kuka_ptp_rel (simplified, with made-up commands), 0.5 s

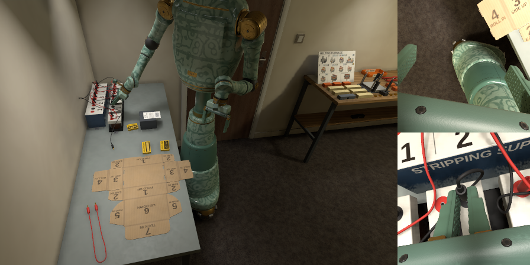R joints -18 38 -16 62 -30 -28 119, 243 -577 116, 50 -49 -71, -70 -71 -1, 11. L joints -15 5 -4 130 50 -130 54, 283 236 322, 19 0 -98, 0 -100 1, 110. Torso joints 679. Base. Camera 1127 636 1036, -67 -39 -64, -54 84 6

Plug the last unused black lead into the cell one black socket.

R: PTP_REL {A1 0.80, A2 -0.80, A3 0.21, A4 -1.84, A5 -1.97, A6 1.17, A7 0.58}
R: GRIP(0.5)
L: PTP_REL {A1 0.07, A2 -0.05, A3 -0.04, A4 -0.04, A5 -0.02, A6 -0.07, A7 0.04}
